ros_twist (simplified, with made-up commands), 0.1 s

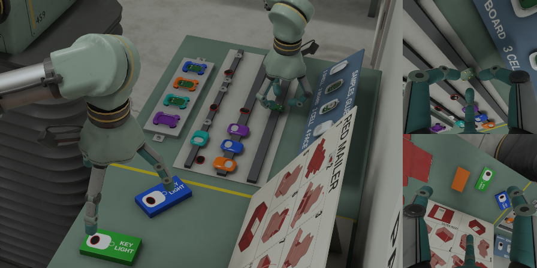R 464 -411 220, 0 0 -100, 0 100 0, 142, tips 0 -82 147, 71 41 147, -71 41 147. L 592 147 19, 0 0 -100, 100 -2 0, 37, tips 0 26 132, 24 -13 133, -23 -13 133. Camera 821 -1009 946, -26 70 -66, 93 36 2

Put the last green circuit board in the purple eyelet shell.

right_twist: {linear: {x: 0.000, y: 0.000, z: 0.000}, angular: {x: 0.00, y: 0.00, z: 0.00}}
right_gripper: {position: 0.142}
right_thumb: {thumb_x: 0.000, thumb_y: 0.000, thumb_z: 0.000}
right_index: {index_x: 0.000, index_y: 0.000, index_z: 0.000}
right_middle: {middle_x: 0.000, middle_y: 0.000, middle_z: 0.000}
left_twist: {linear: {x: 0.001, y: 0.001, z: -0.043}, angular: {x: 0.00, y: 0.00, z: 0.00}}
left_gripper: {position: 0.037}
left_thumb: {thumb_x: 0.000, thumb_y: 0.000, thumb_z: 0.000}
left_index: {index_x: 0.000, index_y: 0.000, index_z: 0.000}
left_middle: {middle_x: 0.000, middle_y: 0.000, middle_z: 0.000}
